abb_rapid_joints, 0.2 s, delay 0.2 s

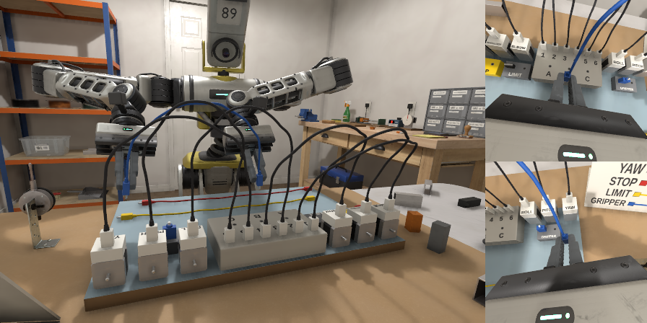R joints 100 68 -108 122 -131 56 58, 506 -263 134, 69 5 -72, 17 -98 9, 11. L joints 102 11 -108 105 -130 81 102, 506 -5 137, 73 4 -69, 1 -100 -5, 11. Torso joints 313. Base. Camera 1002 -168 285, -94 25 -22, 25 97 3
T_ROB_R: MoveAbsJ [100.1,68.0,-107.9,122.3,-131.1,55.9,57.6], vmax, fine, tool0;
T_ROB_R: g_MoveTo 10.8;
T_ROB_L: MoveAbsJ [101.7,11.2,-108.2,105.4,-130.0,80.8,102.4], vmax, fine, tool0;
T_ROB_L: g_MoveTo 10.8;
Set_torso [313.1];
Set_base [0.0,0.0,0.0];

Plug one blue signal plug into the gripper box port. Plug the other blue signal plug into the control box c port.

T_ROB_R: MoveAbsJ [92.0,58.2,-108.7,116.3,-147.9,53.4,78.9], vmax, fine, tool0;
T_ROB_R: g_MoveTo 0.0;
T_ROB_L: MoveAbsJ [96.1,-0.8,-108.5,88.2,-134.3,78.8,104.6], vmax, fine, tool0;
T_ROB_L: g_MoveTo 0.0;
